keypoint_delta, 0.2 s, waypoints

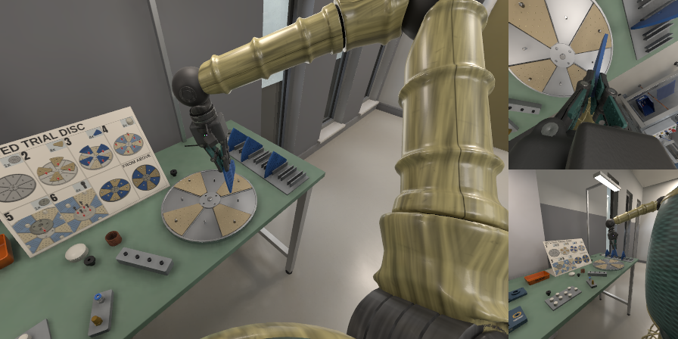R -90 430 531, 23 97 2, 97 -22 -5, 6. Base. Head -31 41. Camera 612, 0 65 76, 100 0 0

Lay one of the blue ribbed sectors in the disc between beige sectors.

R467522438518497505506497514 B500500500
